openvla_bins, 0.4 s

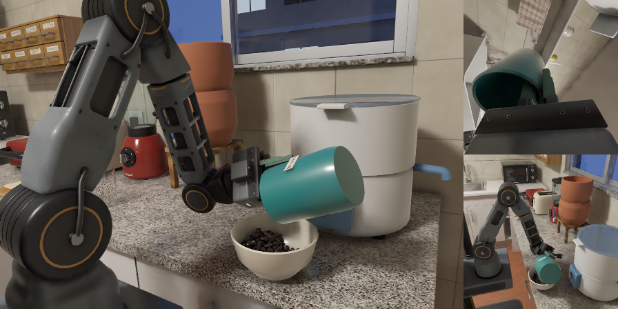R 101 23 560, 82 -25 -51, -1 -91 42, 11. Camera 340, -5 -97 -23

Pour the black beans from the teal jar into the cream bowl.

145 131 115 163 119 171 1
